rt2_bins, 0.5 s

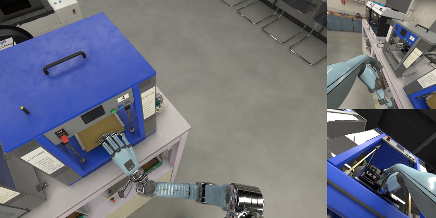R 531 -338 41, 73 -60 -31, 25 -20 95, 1, tips 15 80 126, 25 97 125, 6 98 126, -11 97 121, -28 98 106. L 473 62 264, 15 -78 -61, -81 -45 38, 108, tips 16 -23 126, 25 -155 127, 7 -155 127, -11 -156 122, -28 -156 103. Camera 271 -53 840, 7 -51 -86, -99 -17 2

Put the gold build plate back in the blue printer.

0 130 126 128 130 129 128 255 128 127 129 128 129 129 128 128 128 128 128 128 128 128 128 128 128 128 128 128 128 0 128 128 128 128 128 128 128 128 128 128 128 128 128 128 128
